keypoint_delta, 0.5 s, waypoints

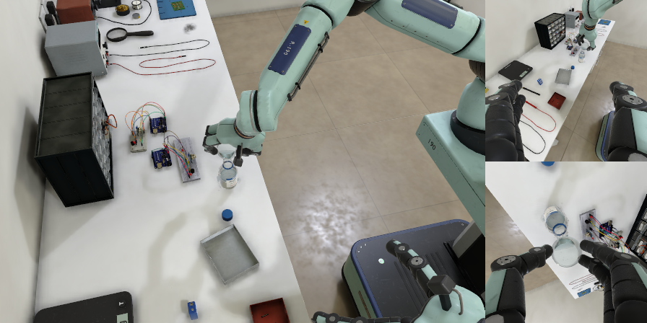R -39 823 708, -26 88 40, -95 -31 6, 47, tips 0 -36 176, 15 34 177, -15 34 178. L 192 624 248, -56 57 61, 72 -3 69, 152, tips 0 92 177, 15 -91 178, -15 -91 178. Camera 962, 0 78 63, 100 0 0

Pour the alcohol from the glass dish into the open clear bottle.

R501505488485486521513494516t500511497i500491498m500492498 L500500500
